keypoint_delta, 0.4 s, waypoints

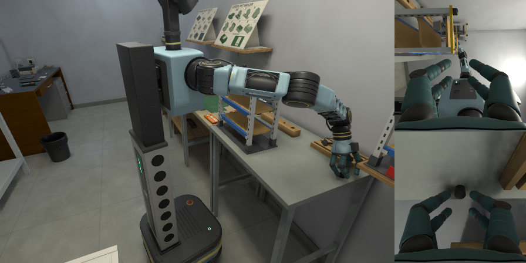R 565 540 639, 15 91 -39, 93 -1 36, 32, tips 19 -24 131, 19 24 131, -19 25 131, -19 -24 131. L 10 209 1246, 65 1 -76, -1 -100 -3, 31, tips 19 23 131, 19 -23 131, -19 -23 131, -19 23 130. Base. Camera 1350, -2 47 88, 100 3 0

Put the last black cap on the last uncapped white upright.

R500508496505500502497500499t500500500i500501500m500500500r500500500 L499500501500505499500496499i500499500m500500500r500501500 B500500500
